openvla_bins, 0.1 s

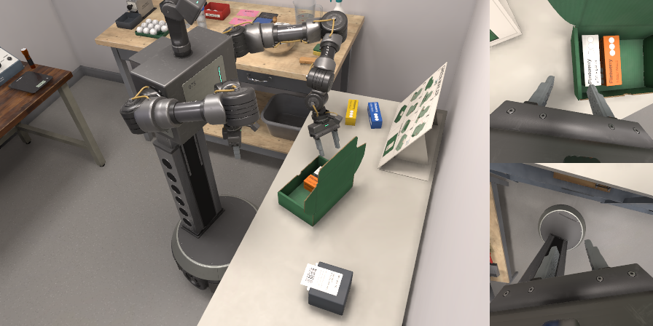R -28 -49 1652, 11 69 72, 1 72 -69, 50. L 330 -55 1642, 30 87 38, -87 42 -27, 64. Base. Camera 1292, -11 -69 -72

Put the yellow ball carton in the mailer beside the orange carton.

128 128 128 128 128 128 117 136 115 139 129 135 135 148 128 128 128
